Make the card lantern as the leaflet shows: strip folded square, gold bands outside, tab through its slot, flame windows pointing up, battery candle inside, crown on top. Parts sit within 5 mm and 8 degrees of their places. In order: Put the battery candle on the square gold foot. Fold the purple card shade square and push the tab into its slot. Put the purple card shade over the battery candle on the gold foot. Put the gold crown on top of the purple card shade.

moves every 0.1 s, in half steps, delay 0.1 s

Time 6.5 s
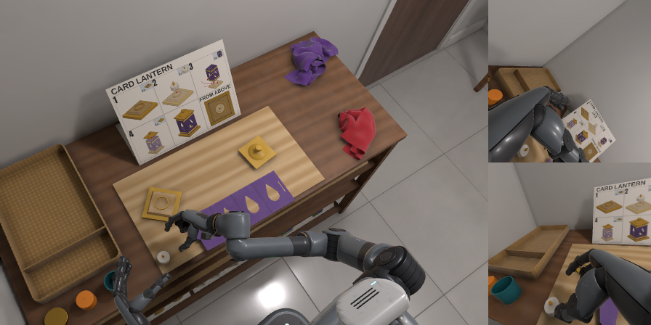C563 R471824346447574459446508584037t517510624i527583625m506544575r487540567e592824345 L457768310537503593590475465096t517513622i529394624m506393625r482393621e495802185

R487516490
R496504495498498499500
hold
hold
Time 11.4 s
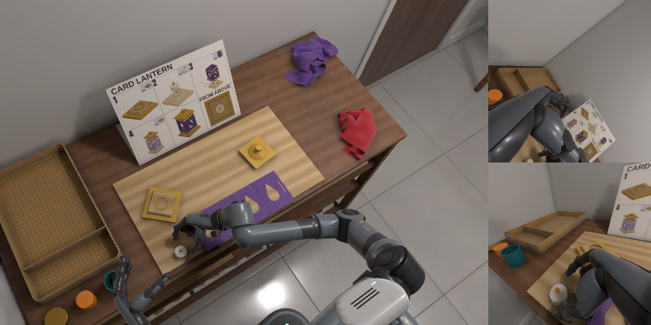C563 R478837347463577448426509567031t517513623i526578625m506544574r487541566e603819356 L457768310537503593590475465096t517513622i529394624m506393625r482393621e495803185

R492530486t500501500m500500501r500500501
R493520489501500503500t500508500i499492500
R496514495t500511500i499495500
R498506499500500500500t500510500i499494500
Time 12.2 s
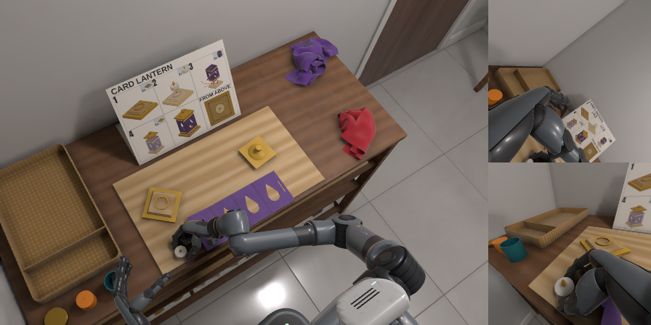C563 R476843344462577448426509567020t517521624i526569625m506544574r487540566e602820354 L457769310537503593590475465096t517513622i529394624m506393625r482393621e495803185

Rt501507499m500500497
Rm500500497r500500497
Rm500500497r500500497
Rm500500497r500500497
R499490502
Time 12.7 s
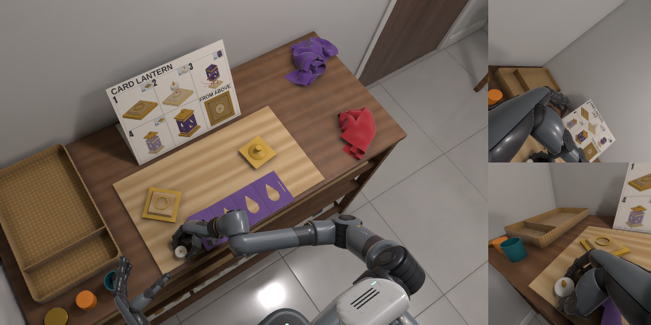C563 R476843344462577448426509567019t517521624i526569625m506544569r487540562e602820354 L457768310537503593590475465096t517513622i529394624m506393625r482393621e495803185

R498478508500504500500m500500497r500501498
R492466518500510500500
R487462531500518500500
R480462546500526500500
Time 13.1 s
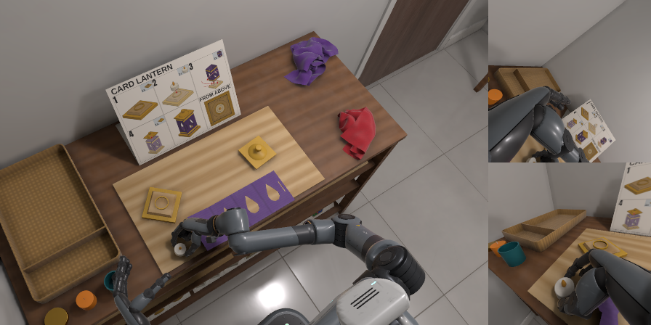C563 R474838347459577450430509571019t517521624i526569625m506544566r487541559e599820354 L457768310537503593590475465096t517513622i529394624m506393625r482393621e495803185

R475468560502532501500
R472474565502536501500e467492497
R473480567500538500500t501508499i500493499r500501499e465492496
R473484567500538500500t501509498i499492498m500501499e462492494
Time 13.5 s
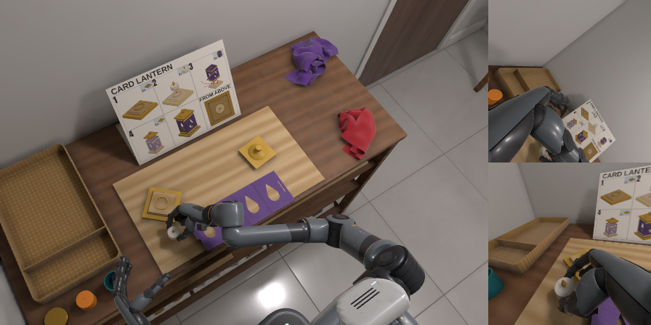C563 R469831360449577461449509585019t517521624i526569625m506544566r487541559e592818354 L457768310537503593590475465096t517513622i529394624m506393625r482393621e495803185

R471492566502538501500t501510498i499490498m500501498r500501498e458490492
R472496565502538501500t501511498i499489497
R473502563502536501500t502512498i499487497
R477510552502528501500t503514497i499486496m500500499r500500499e468480503
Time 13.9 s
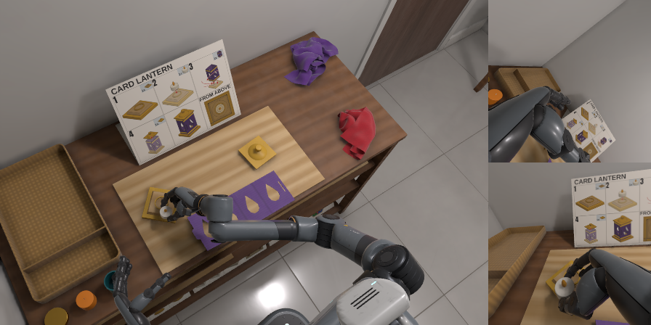C563 R462830375440576477474509596019t516522623i526569625m506545564r486543557e583816352 L457768310537503593590475465096t517513622i529394624m506393625r482393621e495803185

R484514537502522501500e480476514
R492514523500514500500t503512498i499489497e490486510
R498512512500506500500t502507499i499493498
R500506504t502506499i499494499m500500501r500500501
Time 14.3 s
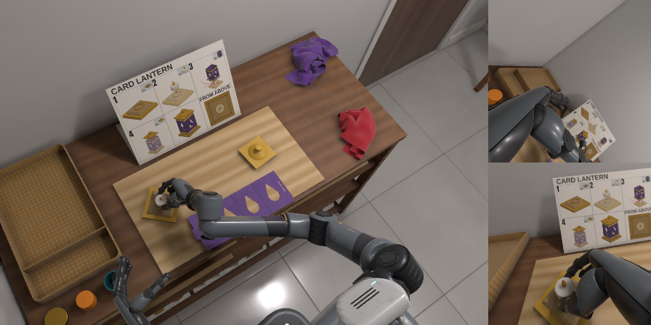C563 R459833383437576485487509599019t516522623i526569625m506545564r486543557e580812354 L457769310537503593590475465096t517513622i529394624m506393625r482393621e495803185

R500502500
Rm500500502
Rr500500501
hold
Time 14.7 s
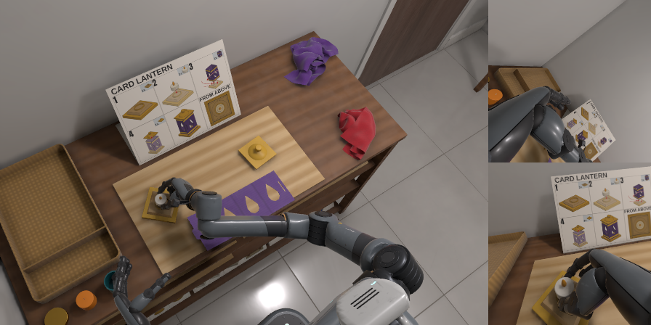C563 R459833383437576486488508599019t516522623i526570625m506545565r486543558e580812353 L457768310537503593590475465096t517513622i529394624m506393625r482393621e495803185

R500504500
R500508500
R500512500
R500514500
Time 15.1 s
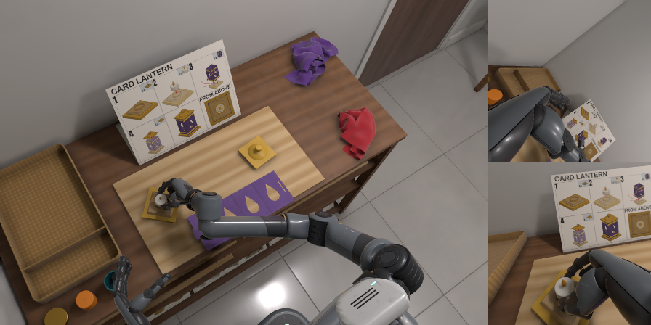C563 R459835383437576486488508599019t516522623i526570625m506545566r487543558e581813353 L457768310537503593590475465096t517513622i529394624m506393625r482393621e495803185

R500516500
R500514500
R502510501
R502506501
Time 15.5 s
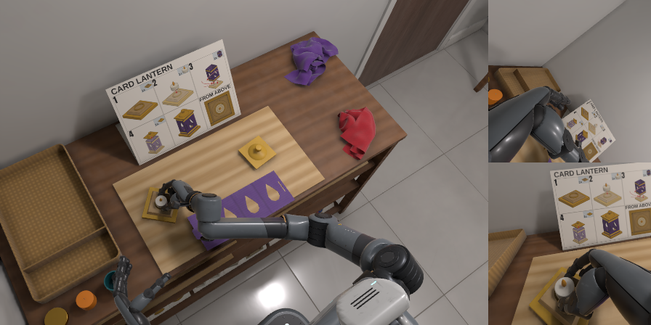C563 R459837383437576486488508599020t517521623i526570625m506545566r487543558e581814352 L457768310537503593590475465096t517513622i529394624m506393625r482393621e495803185

hold
R500504500t501508499i499492498
Rt501509499i499490498m500500499r500500499
Rt501511498i499489497
Rt501512498i499488497m500500498
Rr500500499 Lr500502500
Lr502520501
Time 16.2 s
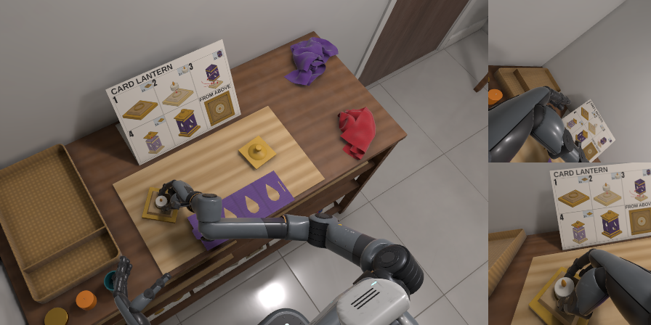C563 R459838383437576486488508599019t517521624i525569625m506545564r486543557e581814352 L458768310537503593590475465096t517513622i529394624m506393625r482393621e495803185

Lr504551488
Lr505562459
Lr503542450
hold
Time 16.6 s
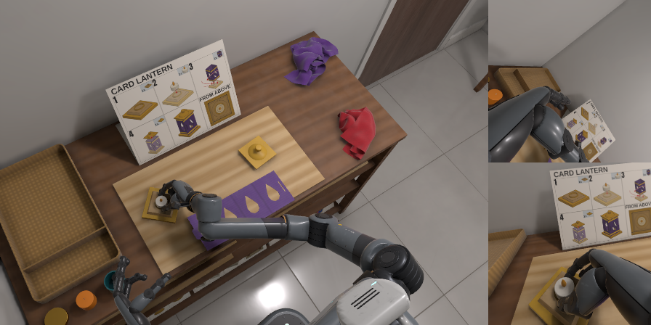C563 R459838383437576486488508599019t517521624i525569625m506545563r486543557e581814352 L458768310537503593590475465096t517513622i529394624m506393625r487459585e495803185

Lr500502486
Lr500501494
Rt500509499i499491498 Lr500499495
Rt500503500i500497500
